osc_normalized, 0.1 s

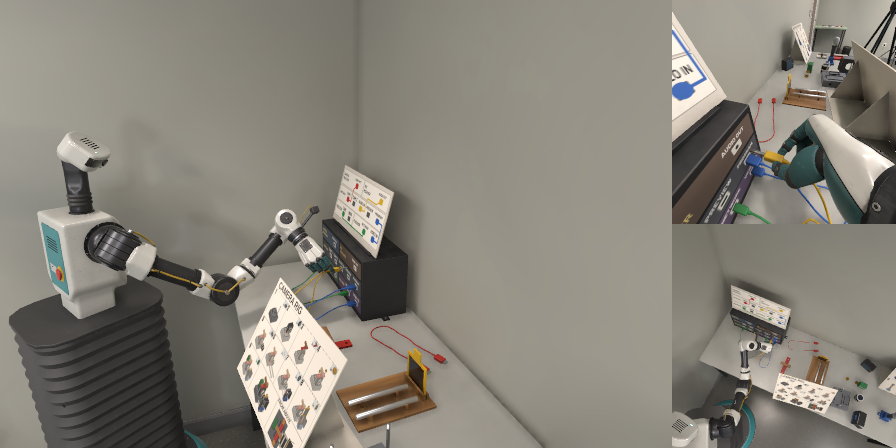R 565 -504 188, 49 -31 -82, -53 -85 0, 3, tips 17 33 124, 16 57 125, 6 45 63, -10 43 56, -22 42 51. Base. Camera -435 -1392 824, 71 62 -33, 65 -76 -2

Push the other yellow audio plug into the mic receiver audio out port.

[0.022, 0.081, -0.001, 0.000, 0.000, 0.027, 1.00, 0.000, 0.000, 0.000, 0.000, 0.000, 0.000, 0.000, 0.000, 0.000, 0.000, 0.000, 0.000, 0.000, 0.000, 0.000, 0.033, -0.016, -0.026]
